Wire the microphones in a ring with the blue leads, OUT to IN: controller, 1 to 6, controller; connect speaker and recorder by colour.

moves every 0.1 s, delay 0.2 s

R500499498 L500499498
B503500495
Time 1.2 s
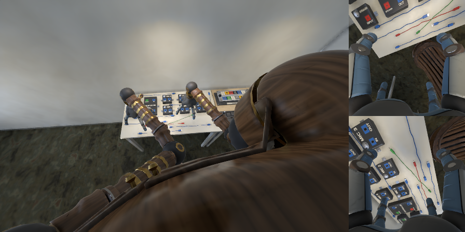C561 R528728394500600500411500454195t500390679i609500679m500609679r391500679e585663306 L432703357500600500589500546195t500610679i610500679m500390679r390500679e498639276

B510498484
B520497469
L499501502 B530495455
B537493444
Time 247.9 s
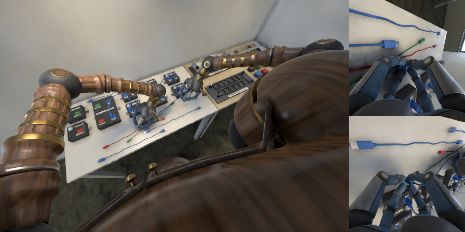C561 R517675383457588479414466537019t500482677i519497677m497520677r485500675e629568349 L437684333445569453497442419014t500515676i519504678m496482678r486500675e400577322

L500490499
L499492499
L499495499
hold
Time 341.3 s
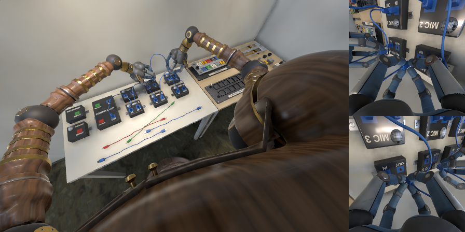C561 R491661438453588493418459540017t500482676i520497678m497519677r486500675e596601366 L456661419559573536493549413019t500519676i520503677m498480677r484500675e371599299

R500505499m503495498 L500504499
R500502498i494503497 L500501499
hold
hold
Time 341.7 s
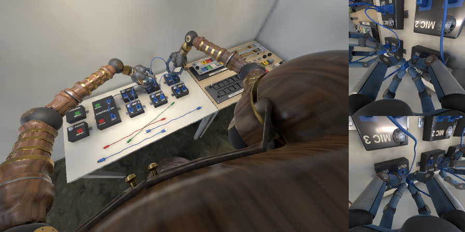C561 R491665438453588494418459540016t500483676i520497678m497519677r486500675e596603366 L456666420558573536493549413019t500519676i520503677m498480677r484500675e373602299

R500498499
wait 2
L499498498
R499498498
hold
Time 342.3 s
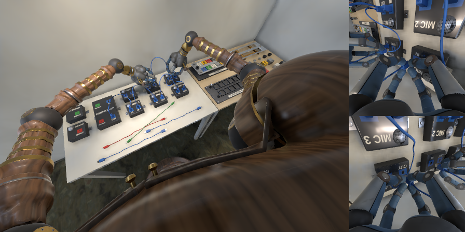C561 R491665438453588494418459540016t500483676i520496677m497519677r486500675e596604365 L456666420558573536494549413019t500519676i520503677m498480677r484500675e373602299

L499499498
hold
hold
hold
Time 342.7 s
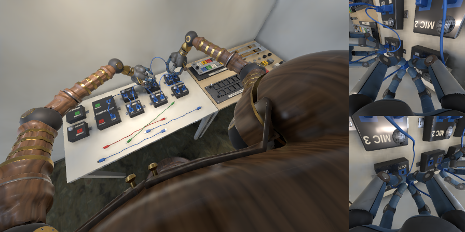C561 R491665438453588494418459540016t500483676i520496677m497518677r486500675e596604365 L456665419558573536494549413019t500519676i520503677m498480677r484500675e372602298

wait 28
R499502499499498500500 L500502499501502500500
R498506499498495499500 L500506500502503501500
R497509499498493498500 L499510500503504501500
R496510500497492498500 L499511500503505501500
R498509499498494499500 L499509499502504501500
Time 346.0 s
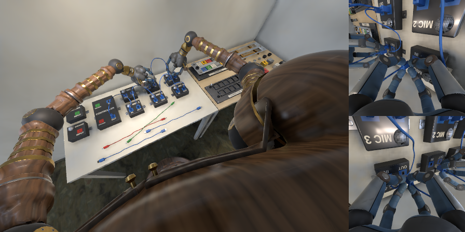C561 R491666438453588492417460539016t500483676i520496677m497518677r486500675e594604367 L456666420559573536492550414019t500519676i520503677m498480677r484500675e373603299

R498505499 L500505499501502501500
R500503498500500498500m503495498 L500503499500501501500
R500502498501500497500i495504498 L500502498499500502500
R500502499502500496500 L500500498496500507500
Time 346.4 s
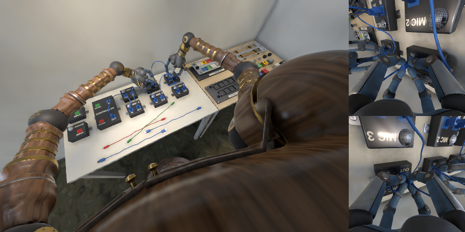C561 R490671438456588484413462532016t500483676i520496677m497518677r486500675e589604368 L456671420560572535485552416019t500519676i520503677m498480677r484500675e375606298

R500501499502500496500r500500501 L501498499494500511500e512474522
L501498500492500514500
R500500499500500499500 L501497500491500515500
Rt500501500i494503498r501500500 L501496500493500513500
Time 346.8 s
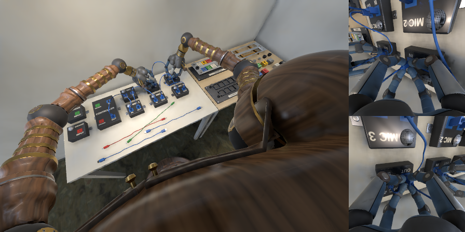C561 R490672438461591486411466531016t500483676i520497678m497519678r486500675e588603370 L456672420553579530481546413019t500519676i520503677m498480677r484500675e377600303

L500497499495500510500
Rm503494498
L500499498499500502500
Ri493503497
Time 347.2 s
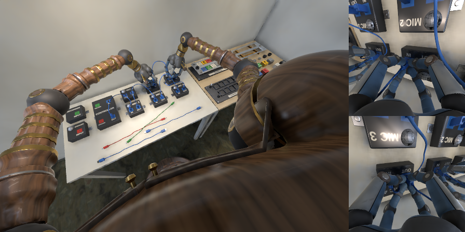C561 R490672438461591486411467531015t500483676i520497678m497519678r487501675e587602370 L455671420538590522474533410019t500519676i520503677m498480677r484500675e384589312

Rt500501500m503494497 L500499499
hold
Rr500499500
Rm503493497
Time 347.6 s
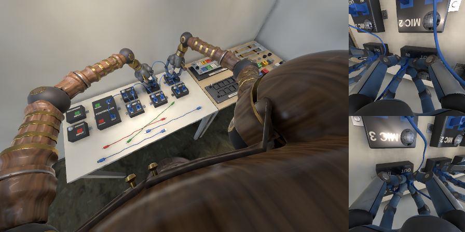C561 R490672438462591486411467531015t500484676i519497678m497518678r488501675e587602370 L455671420535591520473531409019t500519676i520503677m498480677r484500675e385588312

Rr501499500 L500500498
hold
hold
hold
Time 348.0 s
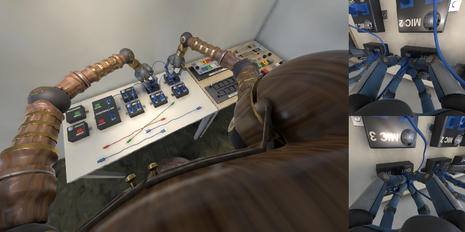C561 R490672438461591486411467531013t500485676i519496678m496518678r488500675e587602370 L455671420535591520473531409019t500519676i520503677m498480677r484500675e385588312

hold
hold
hold
hold
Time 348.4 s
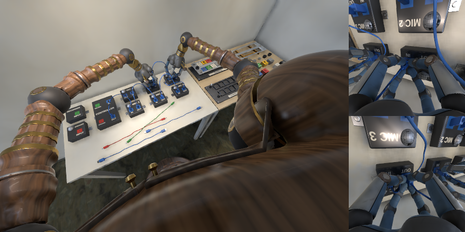C561 R490672438461591486411467531013t500485676i519496678m496518678r489500675e587602370 L455672420535591520473531409019t500519676i520503677m498480677r484500675e385588312

hold
hold
hold
hold
Ri493504497
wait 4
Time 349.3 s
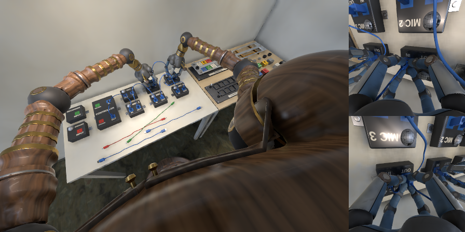C561 R490672438461591486411467531013t500485676i519496678m496518678r489500675e587602370 L455671420535591520473531409019t500519676i520503677m498480677r484500675e385588312

hold
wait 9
R500501498 L500500499
R500502498t500506496i485504492m504485492r508500495 L500501499t500494497i488497494m502513493r508500496
R500503498t500514492i474504484m504474484r519500488 L500502499t500486492i477497486m502524485r519500488
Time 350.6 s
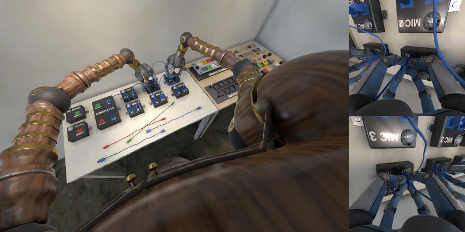C561 R490672438461591486411467531013t500485676i519496678m496518678r489500675e587602370 L455672420535591520473531409019t500519676i520503677m498480677r484500675e385588312

R499504498t500518488i468504477m504467477r525500481 L500503499t500482489i470497480m502530479r525500483
R499504498i469505478r524500482 L500504499m504528481
R499506498 L501505498
R499507498 L501506498
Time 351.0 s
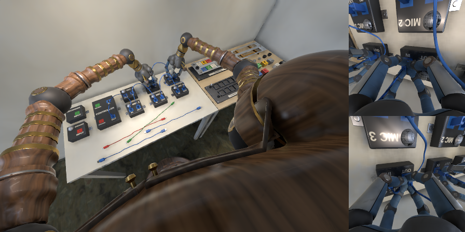C561 R490672439461591486411467531006t500490674i516494676m495515677r491500674e587603370 L455672420535591521473531409007t500511673i517505675m496485675r489500672e386589313

R499508498e495501502 L501507499
R499508497t500514491 L502508499e507503503
R498509497 L502508498e506502503
R498510497 L502509498i473494482
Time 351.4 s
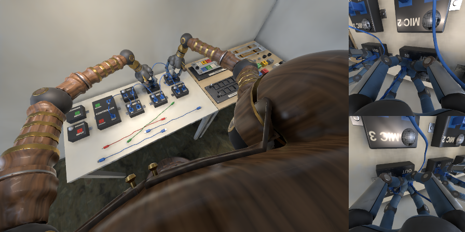C561 R490673439461591486411467531005t500490673i515493676m495515676r491501673e587602371 L455673421535591521473531409006t500510672i516506675m495485675r490500672e386590313

R498510497i471507480 L502510499
R498511497 L502510499
R497511496 L502510499
R497510497
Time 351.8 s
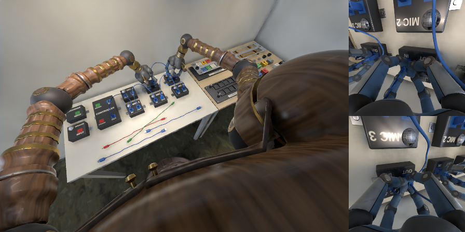C561 R490674440461591487411467531004t500491673i514493675m495515676r491502673e587603371 L455674421535591521473531409004t500509672i515507674m495485674r490500671e386589314

R498508497
hold
hold
hold
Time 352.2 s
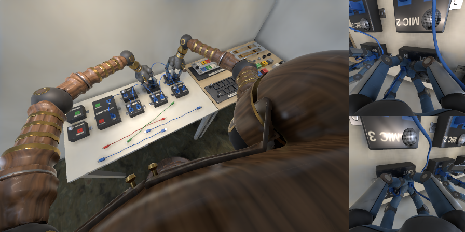C561 R490675439461591487411467531002t500492673i513491674m494514676r491503673e587603371 L455674421535591521473531409004t500509671i515507674m495486674r490499671e386590314

L502508498
hold
L502508498t500491494
hold
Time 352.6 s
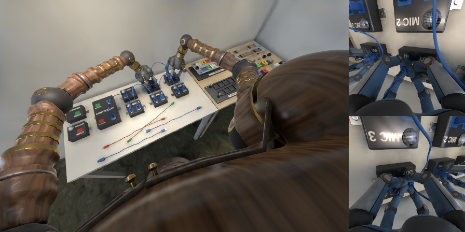C561 R490675439461591487411467531002t500492673i513491674m494514676r491503673e587603371 L455674421535591521473531409004t500509671i515507674m495485674r490499671e386590314

L503508498
hold
L503510498
L503511498
L503513498
L503514498
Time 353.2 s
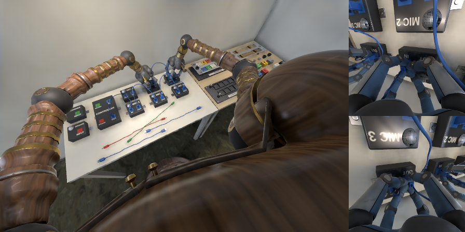C561 R490675439461591487411467531002t500492673i513491674m494514676r491503673e587603371 L455674421535591521473531409004t500509671i515507674m495486674r490499671e387590314

L503513498
Li476491484
hold
hold
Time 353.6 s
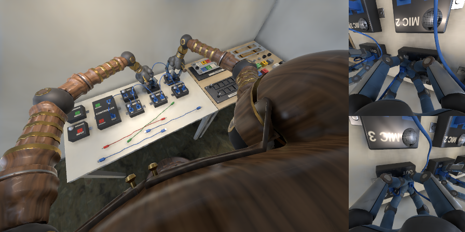C561 R490675439461591487411467531002t500492673i513491674m494514676r491503673e587603371 L455676421535591521473531409004t500509671i513509673m495486674r490499671e387591314

R498505497 L502507498
R498503497i473507482m504471480r523497484 L502505498i476493485m504525483r520501487
R499501498500499497500t500505496i481507488m504480487r514497491 L501502498498500503500t500497498i484493491m504517490r512501493
R500499498502500493500t500493502i498507498m504498497r497498500 L500500497496500506500t500508504i499493500m504501499r497501502
R502499499503500490500t500484505i511507503m504511502r485498505 L499499497494500508500t500515507i511493505m504490504r486501507
R503498500503500489500t500485505i514507504m504513503r482498506 L497499496494499510500t500514507i513493506m504488505r485500507
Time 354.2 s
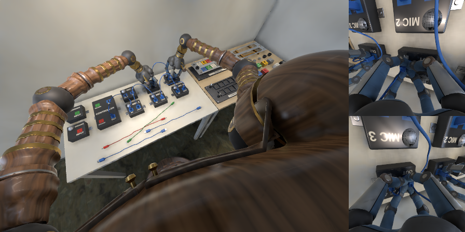C561 R490674439464592487410470531003t500491673i513491675m494514676r491502673e586602371 L455675421533593519473529408005t500510672i513509673m494485674r490499672e388590314

R503497501503500489500t500489504i513505504m505511503r482498506 L497498496494499511500t500509504i513495505m505489505
R502497501503500489500t500495502i509505503m505507502r485498505 L497498496494499510500t500510503i509495502m504493502r492500502
R501499499502500493500t500497501i504503501m503503501r487498504e488489508 L497499497496499506500t500510502i504498500m502497500r494500501
R500499499501500497500t500498500i500501500m501501500r489498503 Lt500508502i500499500
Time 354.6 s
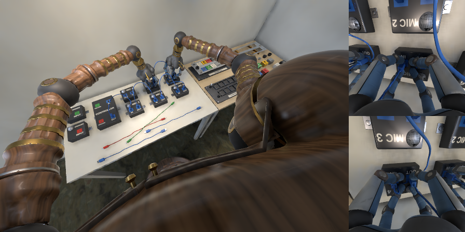C561 R492674439480598491406483530032t500475679i527498678m499526679r476501678e583596374 L454675419519598511471516406029t500522678i527502679m499473679r476500678e395584318

Rm499500500 Lt500506502m499500500
R500500499 L500500499500500501500t500505502
R499500499501500498500r495498501 L501500499499500502500
R498500498501500497500r496498501 L502499500498500503500r501500500
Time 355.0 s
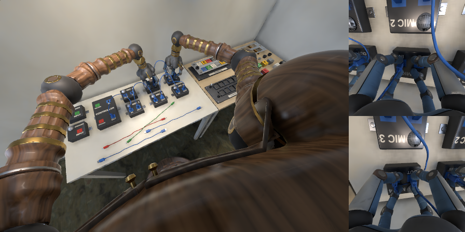C561 R492674439484598492405487530036t500473679i528500679m500528679r469500680e582593375 L453674419516598508471513405037t500529679i528500679m500472679r472500679e398583320

R493499495r497498501 L506498502t500503501e518497506
R489497493500500499500r498499501 L510497503t500501501e518497507
R489494493r501501501 L510494502t500498500
R493493494r502501500 L507491500t500496499
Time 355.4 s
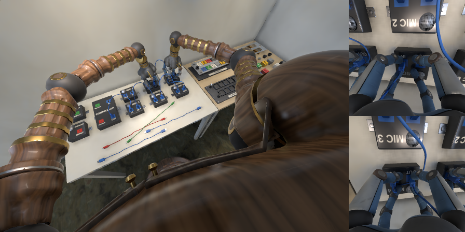C561 R491674438487599493405490530036t500473679i528500679m500528679r466498680e580592376 L455674420513599506470510405041t500532680i528500679m500472679r472500679e402581322

R496494496r504501499
Rr505501499 L501497498
R500499498r504501499
hold
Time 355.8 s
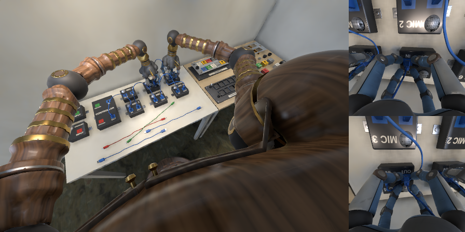C561 R488671437488599493405490530036t500473679i528500679m500528679r469499680e579591377 L457672420513599506471510405037t500529679i528500679m500472679r473500679e405579323

Rt500503500i497500500m500497500r504500499 Lt500496500i496500500m500504500r503500500
Rt500505500i495500500m500495500r506500500 L499499498t500494500i494500500m500506500r505500500
R500500499500501500500i495500500m500495500r506500500 Lt500494500i494500500r505500500
Rt500505500i495500500m500494500r505500500 Lt500494499i494500499m500506499r506500499
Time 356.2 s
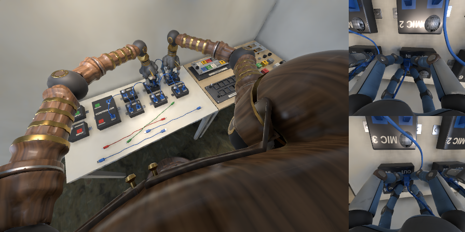C561 R488671436487599493405490530033t500474679i527500679m500527679r473500679e579591376 L458672420513599506471510405033t500526679i526500679m500473679r474500679e405579323

Rt500505500i495500500m500494500r506500500 Lt500494499i494500499m500506499r506500499
Rt500505500i495500500m500494500r506500500 Lt500495500i494500500m500506500r505500500
Rt500505500i494500500m500494500r506500500 Lt500496500i495500500m501500500r502500500
Rt500503500i494500500m500499499r502500499 L499499498t500500499i498500499m500502499
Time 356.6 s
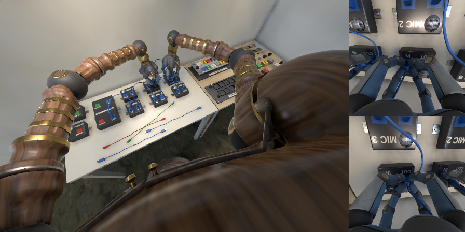C561 R488672437487599493405490531020t500480679i521500679m500521680r480500680e579592376 L457672420513599506471510405020t500519679i519500679m500479679r480500679e405579323

R500500498t500504498i493500497m500492496r508500496 Lt500491494i486500491m500516491r515500491
R500502498t500513492i480500488m500478487r522500487 L499501498t500483489i474500482m500528482r526500483
R499503498t500518488i474500482m500471482r529500482 L500502498t500484491i476500484m500526484
R499505498t500519488i472500481m500469480r531501480 L500505498r524499485
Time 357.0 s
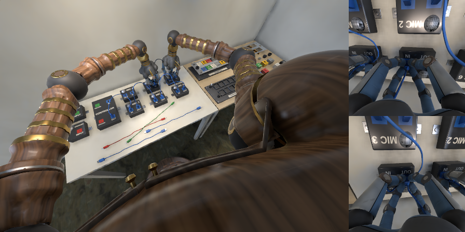C561 R488672437487599493405490531017t500483679i518500680m500519680r481500680e579592376 L457672420513599506471510405016t500517678i517500678m500481679r481500678e404579323

R500508499t500521486i470500478m499467477r533501477 L500508498t500485491i476500485m499526484r525499485
R500511499t500522485i467500475m499464474r536501474 L500511498t500482489i473500482m499529481r528499482
R499514498i467499476r535501475 L500514499t500480488i470500479m499533478r531499479
R499515498t500522486m499464475 L500515499t500479486i468500477m500534476r533499477
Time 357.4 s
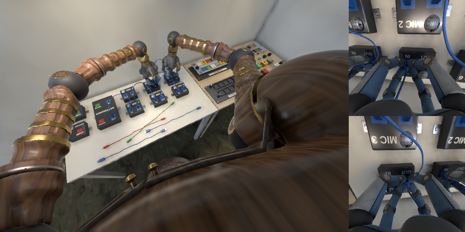C561 R488673438487599494405490531014t500484678i516500678m500518679r483499679e579592377 L457672421513599507471510405014t500516677i516500678m500482678r482501678e405580324

R499513499m499464475 L500515498
L499513498r532499478
hold
hold
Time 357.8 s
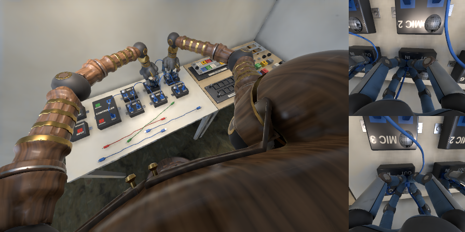C561 R488674438487599494405489531014t500485677i516500678m501518679r483499678e578594378 L457674422512599507470511405013t500515677i516499677m501482678r483501677e406582325

R500513499 Lt500483489i472501480m495530479r528495480
L498508502500500500500
hold
R500509499 L498504502
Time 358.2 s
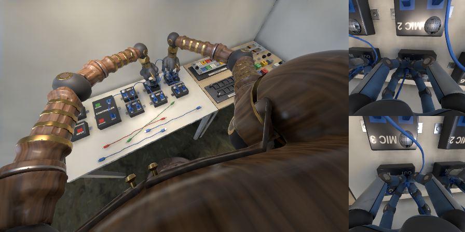C561 R488674439487599494405489531014t500485677i517500678m501518679r484499678e578594378 L457675422512599506470510405007t500511674i511501675m506485676r487505675e406582325

R500505499 L497500502
R500502498 L497499502
R500500498e499496501
R500499498e497496502 L497499501
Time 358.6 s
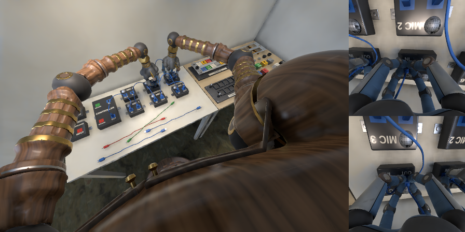C561 R488673438487599493405490531014t500484678i517500678m501518679r484499678e578593377 L458674421512599506470509405007t500512674i511501675m506485676r487505675e406582324

hold
hold
R500500499t500517490i474500483m499472482r527501483
R500501499t500515491i476500485m499474484r525501485 L497500502t500487492i480499486m496523485r521496486
R500502499t500511493i483500489m499481488r518501489 L497501502t500496498i493500496m498508496r508499496
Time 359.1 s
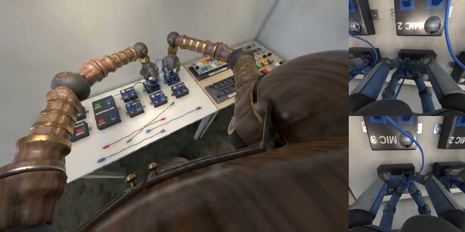C561 R488673437487599493405490531014t500484678i517500678m501518679r483499678e579592377 L458675420512599506470509405007t500512674i511501675m506485676r487505675e405582323

R500503499t500501498i495500496m499494496r505501496 L497502501t500501500i501500500m500499500r499500500
Rt500495501i504500500m499503500r496501500 Lt500501500i501500500m500499500r499500500
Rt500494502i505500501m499504501r495501501 Lt500501499i501499499m499499499r498500499
R500501499t500494502i505500501m499504501r495501501 L498501501t500500499i500499499r500500499
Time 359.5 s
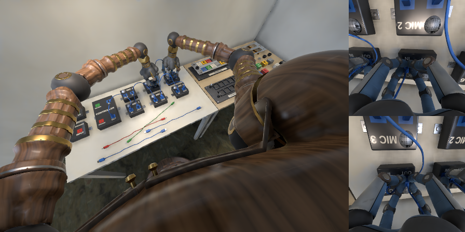C561 R488674437487599493405490531016t500483677i518500678m501519678r482499678e579592377 L458675420512599506470509405010t500514675i513502676m507484677r485506676e406582323

R499497499i505500501m499504500r494501501 L498498500t500501499i501499499m499498500r499500500
R499488498t500494500i506500500m500506500r492501500 L498490499t500508501i509498501m496491501r493498501
R500479498r495500500 L498479499t500512503i513497503m495489503r490496503
R502466499 L498465498i514496504m493489503r491496503e497482502
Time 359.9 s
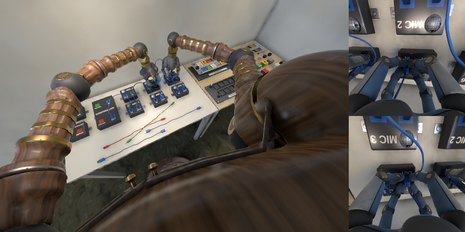C561 R488673437487599493405490531027t500476679i524500679m500524679r476500679e579592376 L457674420512599506470510405014t500516675i516503675m507482676r484506675e405582323

R503454500 L498453497501500499500i508498503m496495502r494497503e493475502
R504444500499500501500e502474505 L496443496t500501501i502500501r497498501e490473499
R505441500499500502500e504472504 L495440494500500499500t500500501m500501500e491473497
R511448494499500502500e510478500 L497446488499500500500t500500501r499499500e492473498
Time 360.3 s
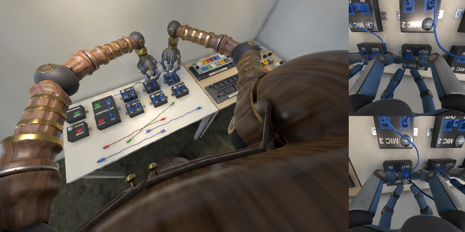C561 R489660437487599494405490531036t500472679i527500679m500528679r473500679e581586377 L457661420513599507470511405036t500527678i529499679m500472679r474502678e401573322

R519459486498500502500e519486495 L500456479498501503500e492474498
R529476474498499503500e532497487 L504472463496502508500e494476496
R538491463498499503500e543507479 L508487450494502513500e498479498
R543500458498499503500e547513472 L511496442493502516500e505481500
